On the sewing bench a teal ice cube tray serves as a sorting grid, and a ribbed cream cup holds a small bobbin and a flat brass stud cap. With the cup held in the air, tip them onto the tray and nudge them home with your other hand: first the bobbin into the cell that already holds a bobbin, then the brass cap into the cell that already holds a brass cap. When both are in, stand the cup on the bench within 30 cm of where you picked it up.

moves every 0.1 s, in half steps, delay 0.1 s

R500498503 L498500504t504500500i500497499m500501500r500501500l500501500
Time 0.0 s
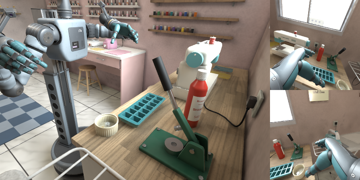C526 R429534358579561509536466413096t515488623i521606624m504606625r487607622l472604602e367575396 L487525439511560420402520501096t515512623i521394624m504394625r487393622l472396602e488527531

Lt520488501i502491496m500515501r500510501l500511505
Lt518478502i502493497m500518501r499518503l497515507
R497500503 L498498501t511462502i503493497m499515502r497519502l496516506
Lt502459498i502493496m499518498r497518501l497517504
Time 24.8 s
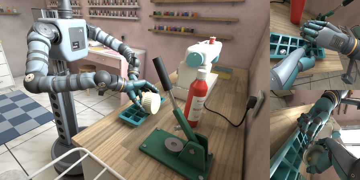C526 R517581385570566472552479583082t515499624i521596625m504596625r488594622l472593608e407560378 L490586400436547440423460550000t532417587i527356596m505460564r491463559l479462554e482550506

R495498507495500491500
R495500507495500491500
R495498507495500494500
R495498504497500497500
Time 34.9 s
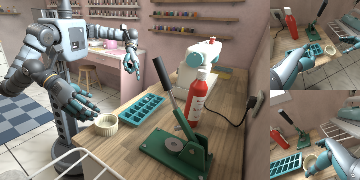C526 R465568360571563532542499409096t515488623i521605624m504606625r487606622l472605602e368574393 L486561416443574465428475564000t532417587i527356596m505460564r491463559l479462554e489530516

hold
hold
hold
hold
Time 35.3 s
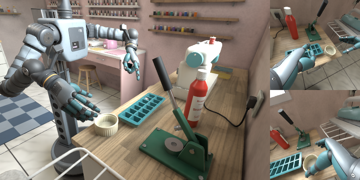C526 R465568360571563532542499409096t515488623i521605624m504606625r487606622l472605602e368574393 L486561416443574465428475564000t532417587i527356596m505460564r491463559l479462554e489530516

done
